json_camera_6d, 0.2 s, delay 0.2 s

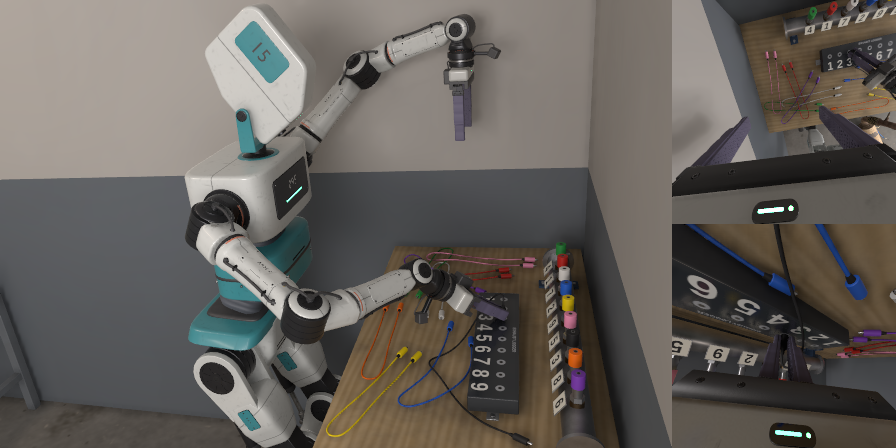R 388 209 1472, 83 38 41, -29 -34 89, 13. L 339 -253 1647, 11 92 39, -31 40 -86, 128. Base. Camera 1659, -11 -92 -39
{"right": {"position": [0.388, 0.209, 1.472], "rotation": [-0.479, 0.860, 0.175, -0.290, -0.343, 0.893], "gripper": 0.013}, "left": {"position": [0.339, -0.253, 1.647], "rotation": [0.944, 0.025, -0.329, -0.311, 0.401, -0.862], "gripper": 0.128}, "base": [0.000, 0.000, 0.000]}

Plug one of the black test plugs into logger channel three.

{"right": {"position": [0.387, 0.210, 1.471], "rotation": [-0.485, 0.857, 0.173, -0.289, -0.343, 0.893], "gripper": 0.027}, "left": {"position": [0.339, -0.253, 1.647], "rotation": [0.944, 0.025, -0.329, -0.311, 0.401, -0.862], "gripper": 0.128}, "base": [0.000, 0.000, 0.000]}
